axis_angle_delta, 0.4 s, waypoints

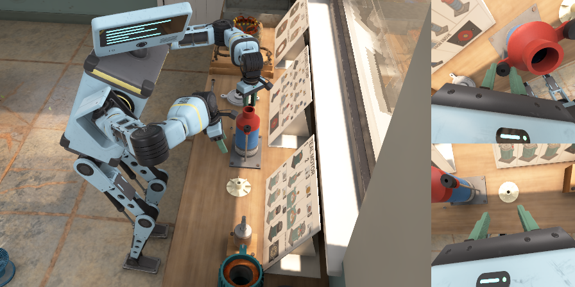R 444 -183 226, 33 8 -94, 18 -98 -2, 60. L 519 85 203, 0 0 -100, -70 -71 0, 28. Base. Camera 581 -1389 1360, -10 72 -68, 99 13 0

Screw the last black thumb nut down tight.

right position: 0.0 0.0 0.0
left position: 0.0 0.1 0.0; rotation: -0.01 0.01 -1.00 50.1; gripper: 0.0
base: 0.0 0.0 0.0
